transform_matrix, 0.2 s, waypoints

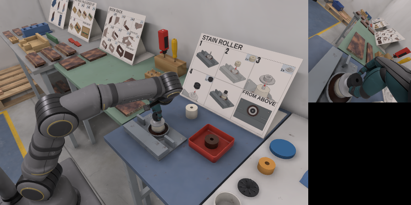R 490 -36 92, -1 0 -100, 28 96 0, 18, tips 12 17 104, 13 58 105, 6 37 60. Base. Camera 119 -555 630, 46 65 -60, 77 -63 -9
matrix: -0.959 0.283 -0.006 0.490 0.283 0.959 -0.003 -0.036 0.004 -0.005 -1.000 0.092; gripper: 0.018; thumb: 0.012 0.017 0.104; index: 0.013 0.058 0.105; middle: 0.006 0.037 0.060
base: 0.000 0.000 0.000

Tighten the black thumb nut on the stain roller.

matrix: -0.616 0.787 -0.006 0.490 0.787 0.616 0.000 -0.037 0.004 -0.005 -1.000 0.093; gripper: 0.002; thumb: 0.015 0.036 0.100; index: 0.014 0.044 0.102; middle: 0.006 0.037 0.057
